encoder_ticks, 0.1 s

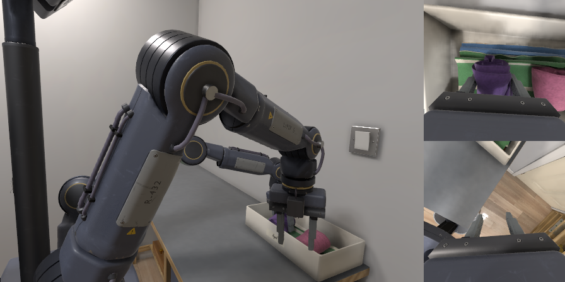R joints -10 21 -1 92 -22 67 -22, 482 -204 942, 8 0 -100, 64 -77 5, 52. L joints -14 72 -4 34 -20 66 18, 721 75 803, 24 0 -97, 0 -100 0, 68. Torso joints 408. Base. Camera 79 -566 1231, 45 88 -14, 89 -45 4
1930,2283,2040,3097,1795,2811,1797,52,1886,2871,1999,2433,1818,2795,2249,68,408,0,0,2048

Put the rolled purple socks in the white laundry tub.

1930,2283,2040,3097,1795,2811,1797,52,1886,2871,1999,2433,1818,2795,2249,104,408,0,0,2048
